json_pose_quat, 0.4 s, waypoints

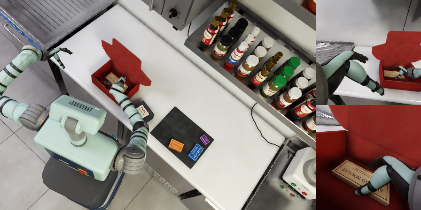R 542 94 29, 17 42 -89, 96 -28 5, 70, tips 13 -2 105, 17 80 106, 3 81 105. L 405 341 290, 12 -70 -70, -99 -17 0, 81, tips 13 10 103, 18 -89 104, 3 -90 105. Base. Camera -206 -268 1575, 42 3 -91, 40 -90 16
{"right": {"position": [0.542, 0.094, 0.029], "rotation": [0.118, -0.775, -0.587, -0.202], "gripper": 0.070, "thumb": [0.013, -0.002, 0.105], "index": [0.017, 0.080, 0.106], "middle": [0.003, 0.081, 0.105]}, "left": {"position": [0.405, 0.341, 0.290], "rotation": [0.248, 0.706, -0.595, 0.294], "gripper": 0.081, "thumb": [0.013, 0.010, 0.103], "index": [0.018, -0.089, 0.104], "middle": [0.003, -0.090, 0.105]}, "base": [0.000, 0.000, 0.000]}

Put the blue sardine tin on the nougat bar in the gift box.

{"right": {"position": [0.525, 0.067, 0.133], "rotation": [0.116, -0.784, -0.574, -0.206], "thumb": [0.013, -0.003, 0.105], "middle": [0.003, 0.080, 0.105]}, "left": {"rotation": [0.247, 0.705, -0.596, 0.295], "middle": [0.003, -0.089, 0.105]}}
